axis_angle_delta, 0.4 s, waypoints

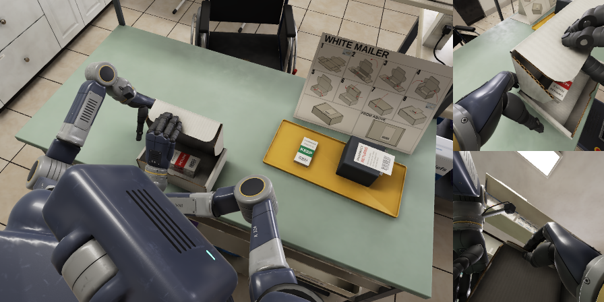R 467 223 1058, 99 12 0, 0 1 100, 0, tips 15 38 124, 19 51 125, 5 52 125, -14 51 122, -27 49 109. L 490 289 930, -40 -29 -87, -82 53 20, 96, tips 15 12 123, 21 -106 124, 4 -106 125, -13 -107 121, -27 -102 104. Base. Camera 11 -109 1753, 51 17 -84, 37 -93 4

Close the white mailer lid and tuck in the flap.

right position: -3.1 -0.2 -1.7; rotation: 0.09 0.99 -0.13 1.6; thumb: 0.2 2.7 -1.3; index: 0.1 -1.5 -0.7; middle: 0.0 -0.9 -0.4; ring: 0.2 -0.9 -0.4; little: 0.0 0.0 0.0
left position: 0.8 -0.2 1.4; rotation: 0.68 0.67 -0.30 17.2; thumb: 0.0 0.0 0.0; index: 0.0 0.2 0.1; middle: 0.0 0.0 0.0; ring: 0.0 0.0 0.0; little: -0.1 -0.3 -0.2
base: 0.0 0.0 0.0
